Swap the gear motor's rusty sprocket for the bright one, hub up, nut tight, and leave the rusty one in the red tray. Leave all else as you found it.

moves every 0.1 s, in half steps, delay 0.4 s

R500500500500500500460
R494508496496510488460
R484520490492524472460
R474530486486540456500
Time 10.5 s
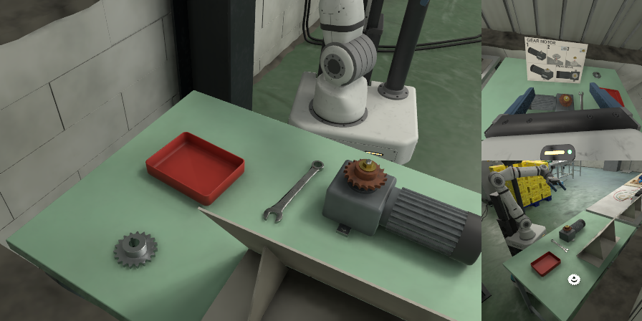C542 R590572417451551429413480545110e555544526

R468540482480554442460
R466546480476564436468
R466548482474570436500
R468546484474574438500
R470544484474576442500
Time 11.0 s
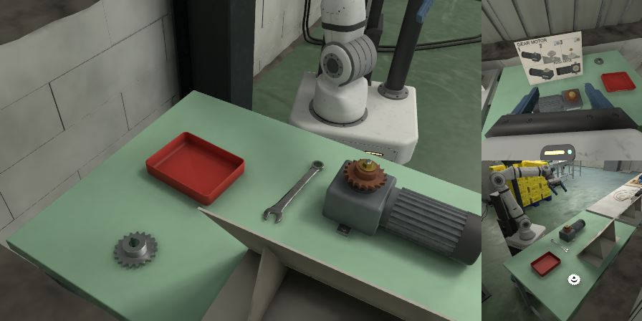C542 R586577415450558436423505564088e558543526

R472546484474578446500
R474546486474580448500
R476544488474580450500
R478542490474582452500
R480542490476586456500
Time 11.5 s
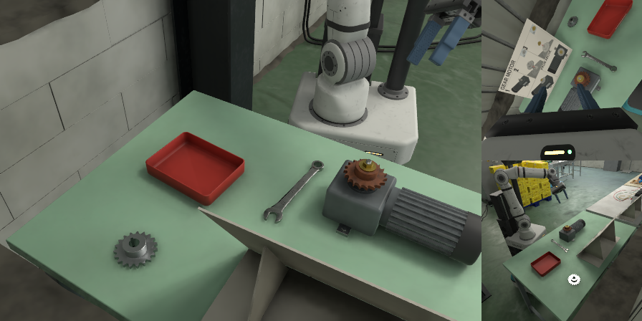C542 R577590410451574453496551586060e566542522

R482542490478586460500
R484542490478588462500
R486542492478590464500
R486542494480590466500
R488542494480592468500
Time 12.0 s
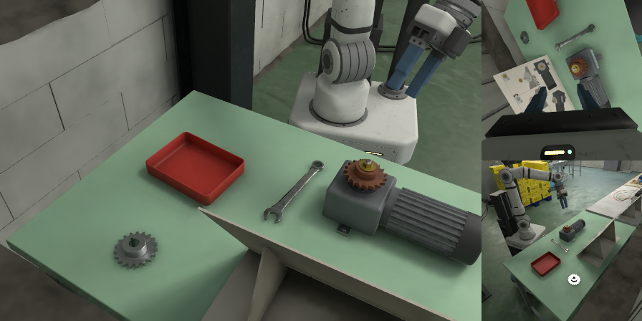C542 R571602406457586471575552542060e572540514

R490540494482592470500
R492540496484594472500
R494538496486594474500
R494538496488594476500
R496538496488596478500
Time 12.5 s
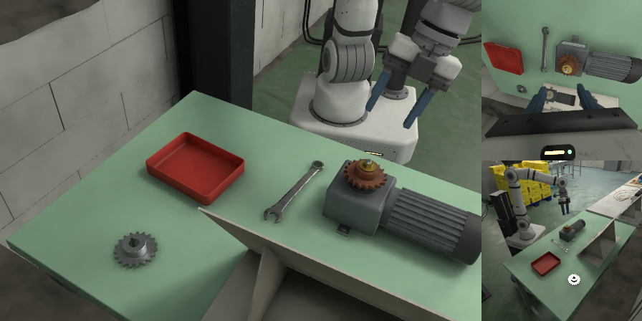C542 R567614404469594485588523458060e574540504

R498540498490596480500
R498538500492596480500
R500538498494596482500
R500534498496592484500
R502532500498584486500
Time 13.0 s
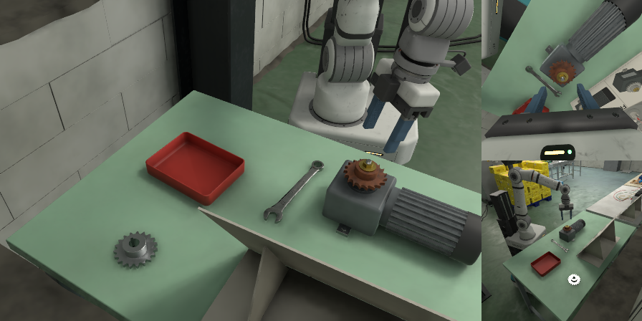C542 R566624403483598495523499403060e574541496

R502524500500566488500
R502516500500544492500
R500510500500526496500
hold
hold
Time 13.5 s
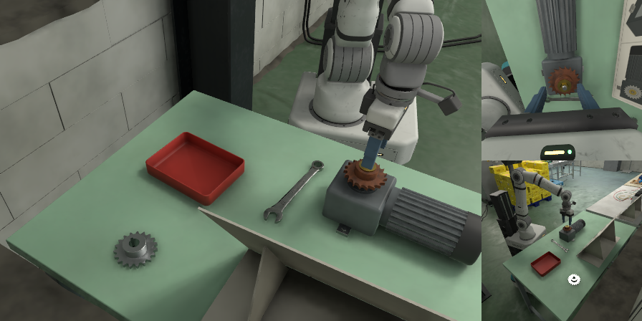C542 R566634403497600500443498418060e573541490

hold
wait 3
R500498500500502500466
R498498500500510500500
R496498500500518500500
R496498498500526500500
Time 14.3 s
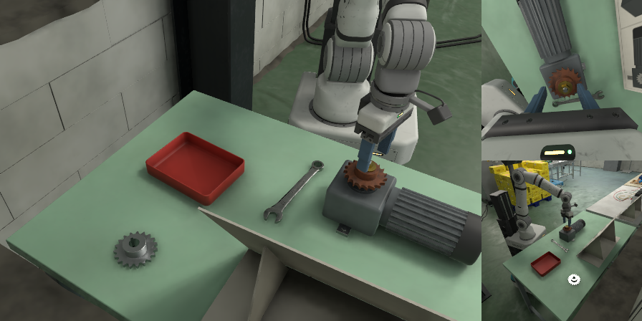C542 R566636403500600500430500429060e572542488

R496498498500530500500
R494498498500528500500
R494500498500522500500
R496502498500514500500
R498504500500508500500
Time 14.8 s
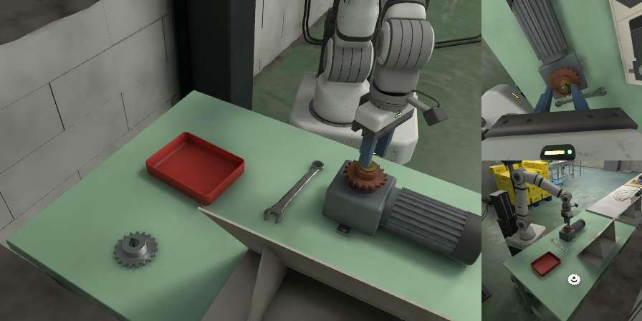C542 R565635403500600500422500438032e572542488

R498506500
R500508500
R500510500
R500510500
R500510500
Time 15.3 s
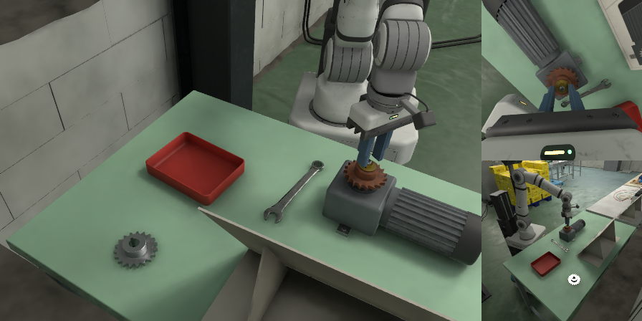C542 R564636402500600500412500453026e572542488

R500510500
R500510500
R500500500
hold
hold
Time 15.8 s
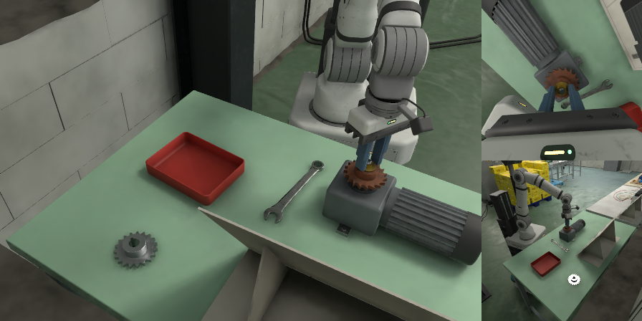C542 R564638402500600500412500453026e572542486

hold
hold
hold
R500498500500500500493
R500498500500500500474
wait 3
R500498500500498500500
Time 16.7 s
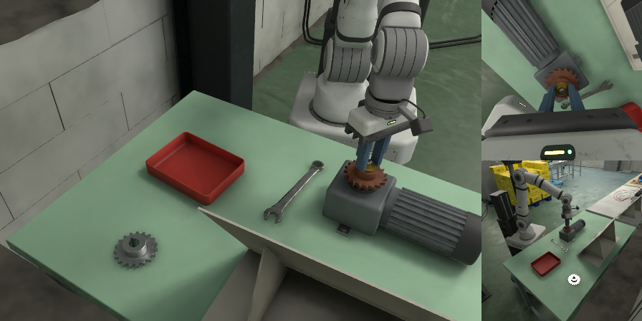C542 R564639402500600500412500453026e572542487

R500498500500486500500
R500498500500472500500
R500498502500456500500
R500498502500440500500
R500498502500418500500
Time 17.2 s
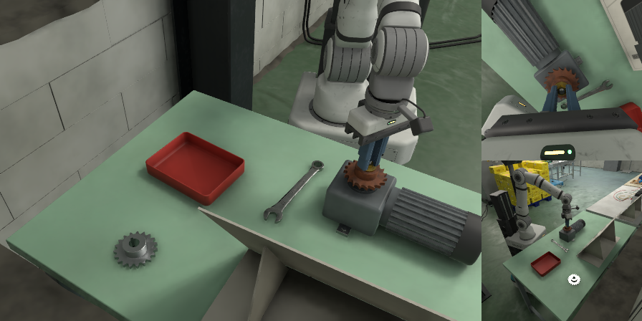C542 R564638402500600500413500451016e572542487

R500498500500400500500
R500498500500392498500
R500498500500390498500
R500498500500390498500
R500498500500390500500
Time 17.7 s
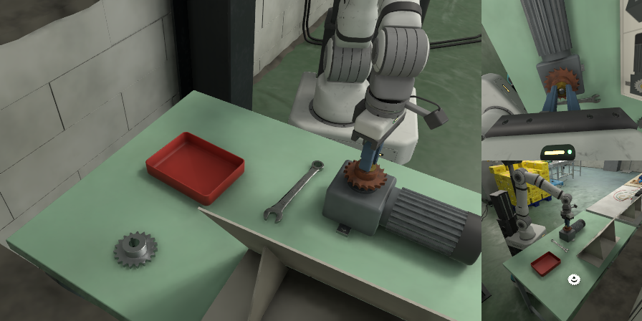C542 R564638402500600500444500417016e572542487

R500498500500390500500
R500498500500388498500
R500498500500388498500
R500498500500390498500
R500498500500390500500
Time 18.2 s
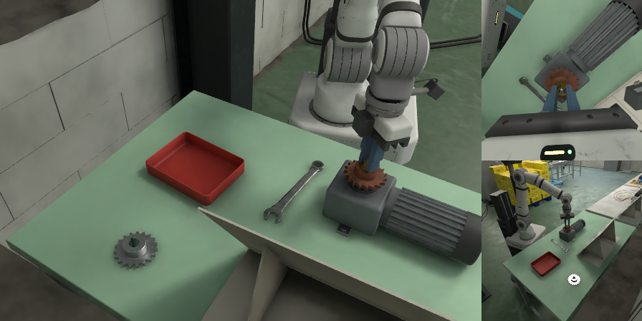C542 R564638402500600500551500414016e572542487

R500498500498390498500
R500498500500390498500
R500498500500388500500
R500498500500388500500
R502498500500390500500
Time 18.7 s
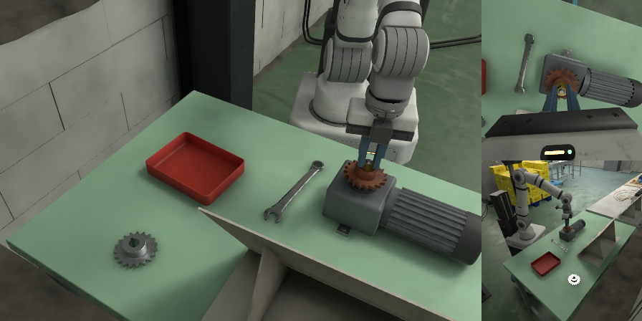C542 R564638402500600500600500501016e572542487

R502498500500390498500
R502498500500390498500
R502498500500390498500
R502498500500388498500
R502498500500388498500
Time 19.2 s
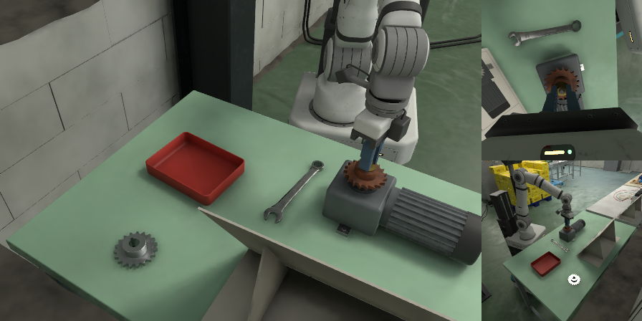C542 R564638402500600500558500581016e572542487

R502498500500390498500
R502498500500390498500
R502498500500396498500
R502498500500436498500
R502498502500478498500
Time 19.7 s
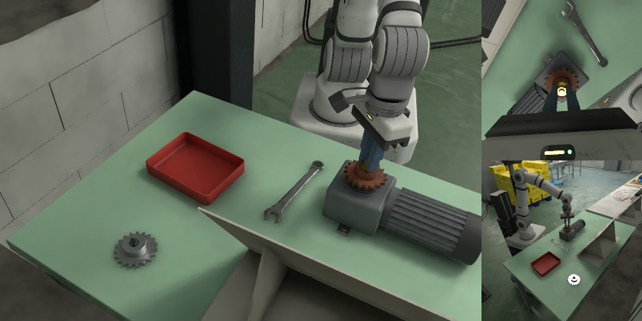C542 R564638402500600500459500591016e572542487

hold
hold
R502498502500500500510
R502498502500500500509
hold
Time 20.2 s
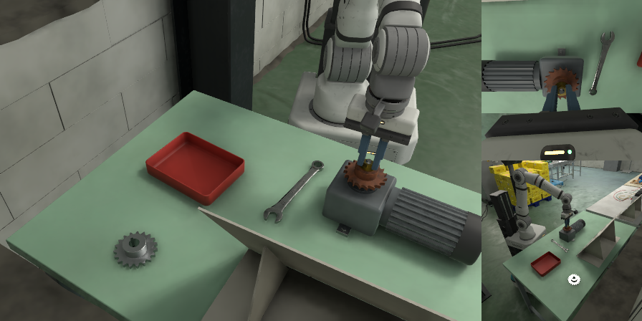C542 R564638402500600500410499543016e572542487

R498500500
R498500500500508498500
R500500500500546500500
R500498500500586500500
R500498500500604500500
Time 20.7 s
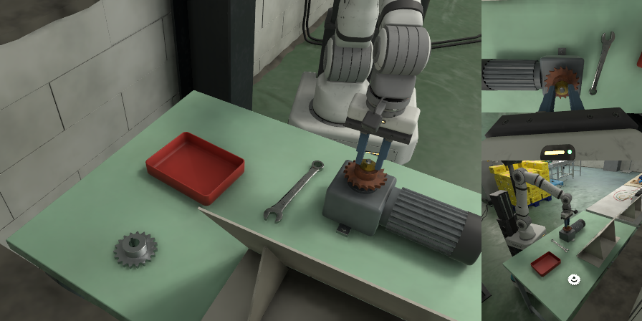C542 R564638402500600500409499542025e572542487

R500498500500606500500
R500500500500606502500
R500500500500606502500
R500500500500606500500
R500498500500608500500
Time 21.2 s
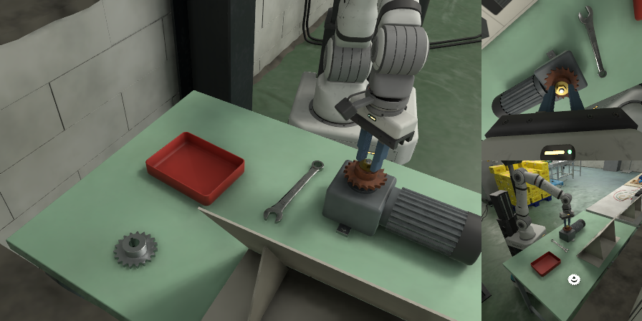C542 R564638402500600500461500592025e572542487

R500498500500608500500
R500500500500606500500
R500500500502606500500
R500500500502606500500
R500500500500606500500
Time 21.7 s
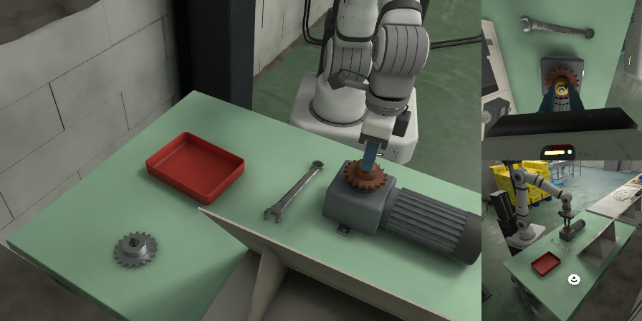C542 R564638402500600500557500582025e572542487

R500500502500608500500
R500500500500608500500
R500500500500606500500
R500500500500606500500
R500498500500606500500
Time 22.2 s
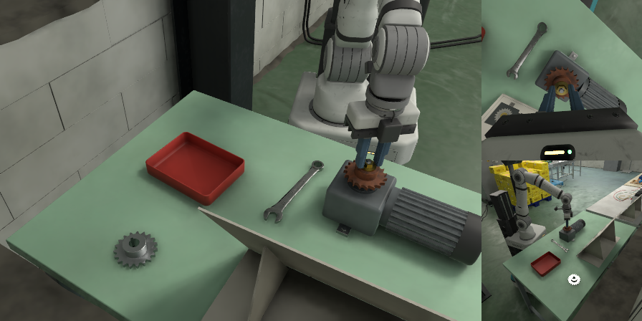C542 R564638402500600500600500506025e572542487

R500500500500606500500
R500500500500608500500
R500500500502608500500
R500498500502606500500
R500500500500606502500
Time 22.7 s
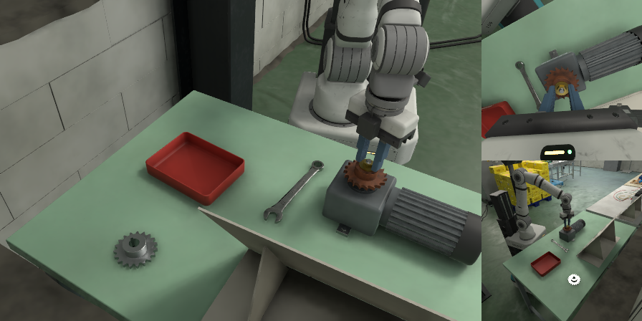C542 R564638402500600500558500419025e572542487

R500500500500606502500
R500502500500606500500
R500502500500600500500
R500500502500562500500
R500500500500522500500
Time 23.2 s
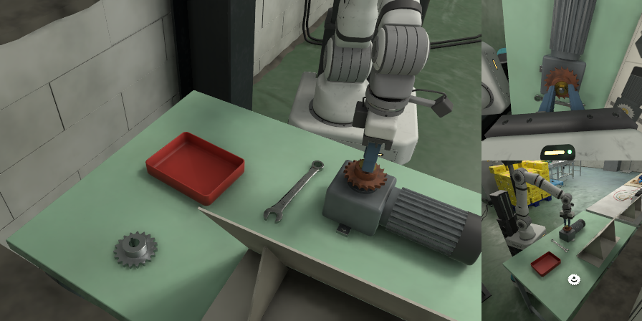C542 R564638402500600500462500407025e572542487

hold
hold
R500498500500500500487
hold
hold
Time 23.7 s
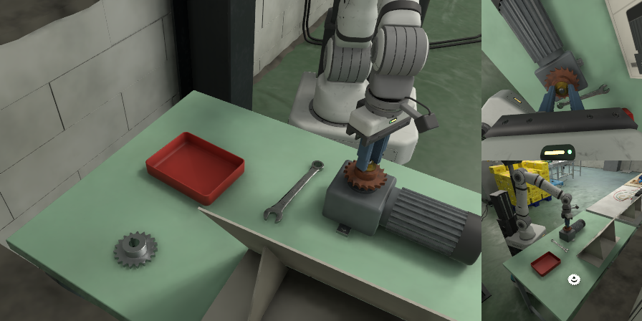C542 R564638402500600500418500443025e572542487

hold
hold
hold
R500500500500492500494
R500500500500454500500
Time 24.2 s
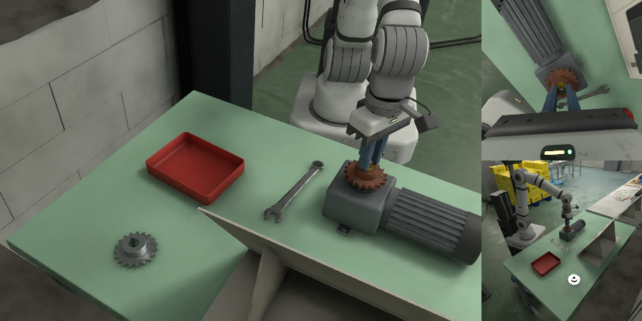C542 R564638402500600500418500443016e572542487

R500500500500414500500
R500500500500398500500
R500500500498394500500
R500500500498394500500
R500500500500394500500
R500500500500392500500
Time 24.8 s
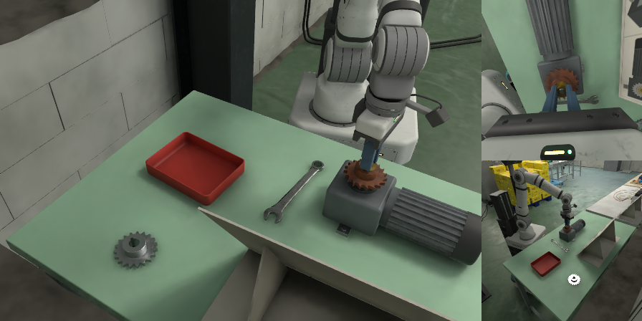C542 R564638402500600500449500414016e572542487

R500500500500392500500
R500500500500394498500
R500500500500394498500
R500500500500392500500
R500500500500392500500
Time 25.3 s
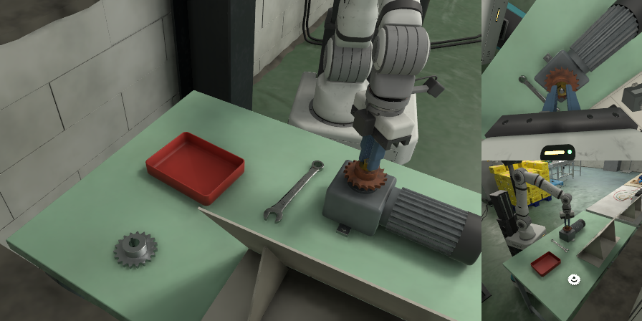C542 R564638402500600500545500411016e572542487

R500500500500394500500
R500500500500394500500
R500500500500394500500
R500500500500392498500
R500500500500392498500
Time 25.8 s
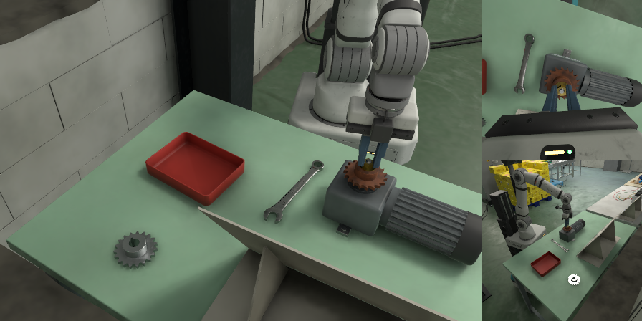C542 R564638402500600500600500500016e572542487

R500500500500394500500
R500500500500394500500
R500500500500394500500
R500500500500392498500
R500500500500392498500
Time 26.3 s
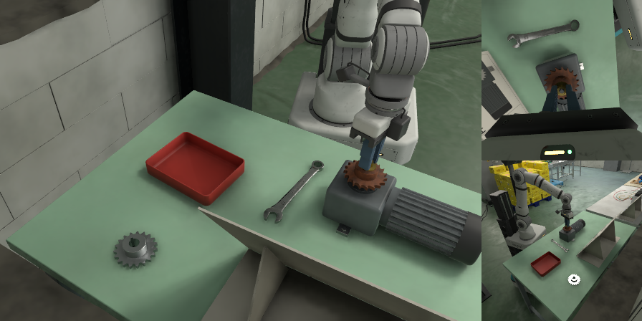C542 R564638402500600500561500579016e572542487

R500500500500394500500
R500500500500394500500
R500500500500392498500
R500500500500400498500
R500500500500438500500
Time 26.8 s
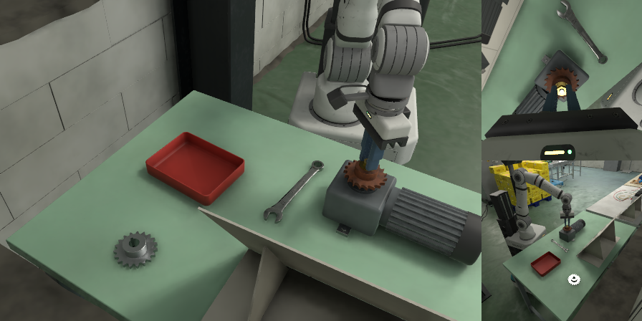C542 R564638402500600500466500594016e572542487

hold
hold
R500500500500500500500
hold
R500500500500500500510
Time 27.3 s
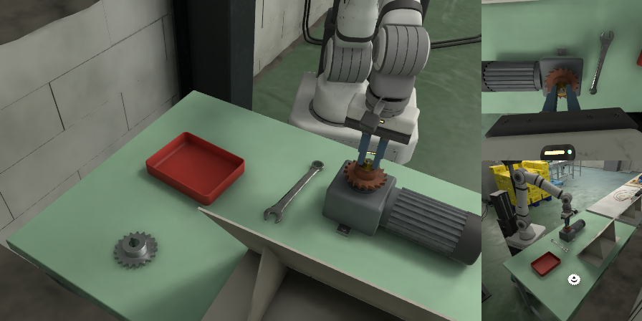C542 R564638402500600500410500543016e572542487

R500500500500500500509
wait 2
R500500500500508500500
R500498500500544500500
R500498500500584500500
R500498502500602500500
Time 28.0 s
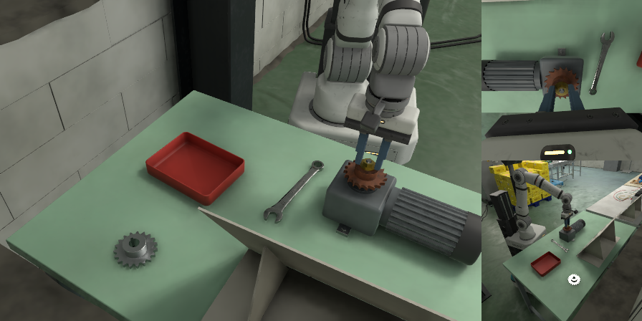C542 R564638402500600500410500543025e572542487

R500498502500606500500
R500498500500608502500
R500500500500608502500
R500500500500606500500
R500500500500606500500
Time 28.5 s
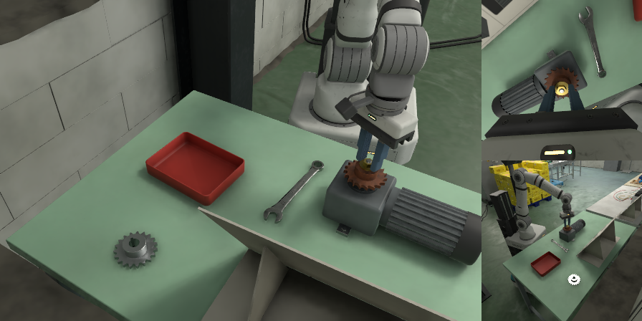C542 R564637402500600500452500588025e572542487

R500500500500606500500
R500500500500606500500
R500500500500608500500
R500500500502608500500
R500500500502606500500
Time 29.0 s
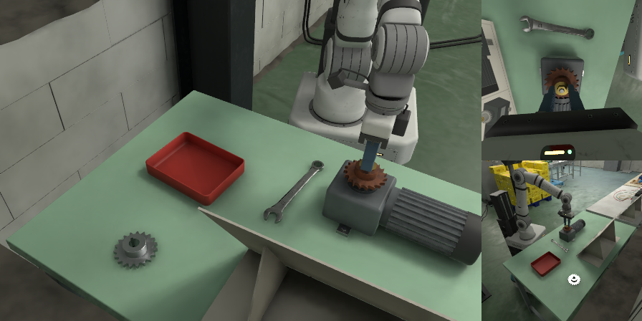C542 R564637402500600500557500582025e572542487

R500498500500606500500
R500498500500606500500
R500500500500606500500
R500500500500608502500
R500500500500608500500
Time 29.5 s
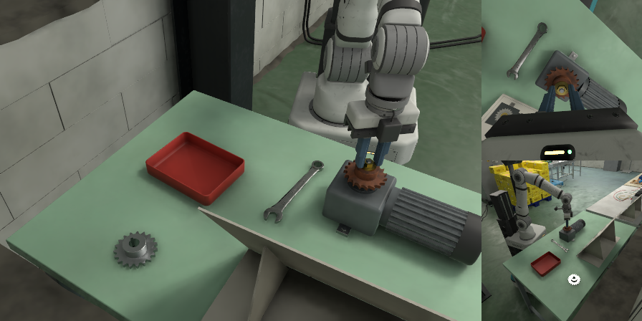C542 R564637402500600500600500506025e572542487

R500500500500606500500
R500500500502606500500
R502500500500606500500
R500500500500608500500
R500500502500608500500
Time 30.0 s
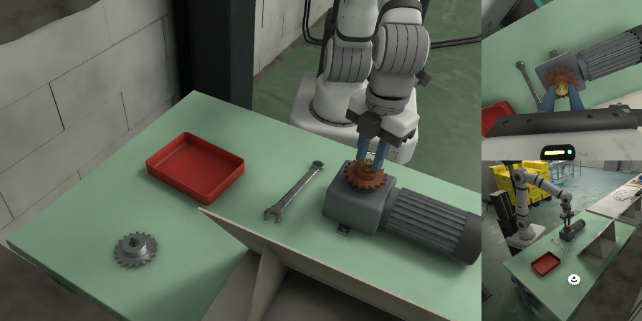C542 R564637402500600500550500413025e572542487

R500500500500606500500
R500500500500606502500
R500500500500600502500
R500502500500562500500
hold
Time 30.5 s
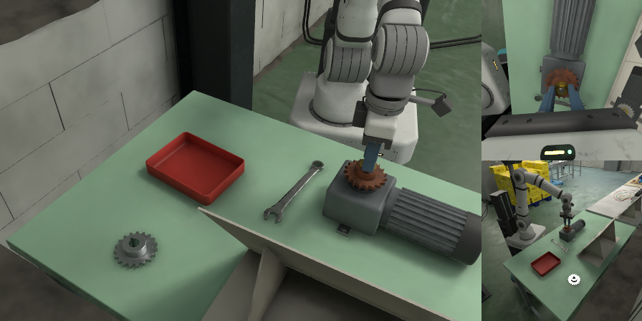C542 R564637402500600500453500412025e572542487

hold
R500498500500500500500
hold
R500500500500500500487
hold
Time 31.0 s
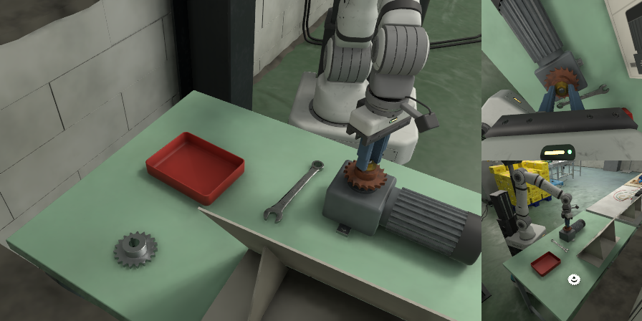C542 R564638402500600500418500443025e572542487

hold
hold
hold
hold
R500498500500492500494
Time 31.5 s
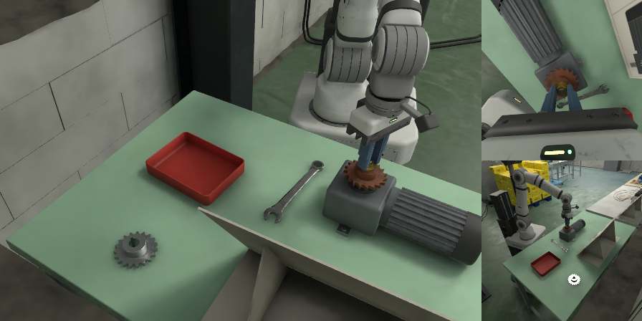C542 R564638402500600500418500443017e572542487

R500498500500456500500
R500498500500416500500
R500498500500396500500
R500498500500394498500
R500498500500394498500
R500498500500394500500
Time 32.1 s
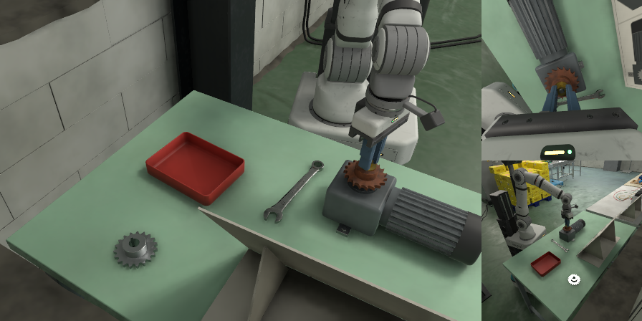C542 R564638402500600500433500426016e572542487

R500498500500392500500
R500498500500392498500
R500498500500394498500
R500498500500394500500
R500498500498392500500
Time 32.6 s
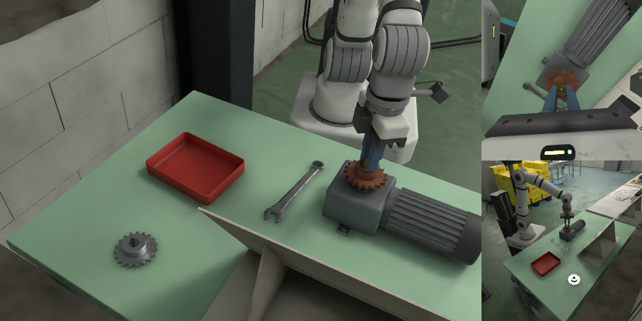C542 R564638402500600500526500403016e572542487

R500498500500392498500
R500498500500394500500
R500498500500394500500
R500498500500394498500
R500498500500392498500
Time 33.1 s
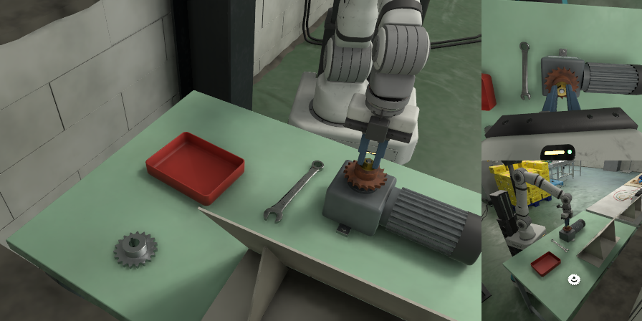C542 R564638402500600500598500481016e572542487

R500498500500392500500
R500498500500394500500
R500498500500394498500
R500498500500392498500
R500498500500392498500
